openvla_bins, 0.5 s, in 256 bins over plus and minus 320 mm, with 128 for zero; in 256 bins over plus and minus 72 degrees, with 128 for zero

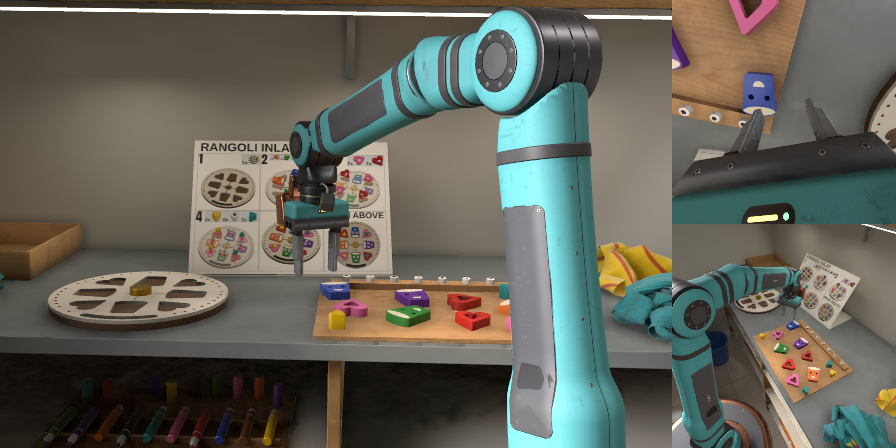R -37 77 1390, -2 98 19, -89 7 -45, 58. Camera 404, 2 -98 -19

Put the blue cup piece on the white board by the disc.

137 130 128 128 146 132 134
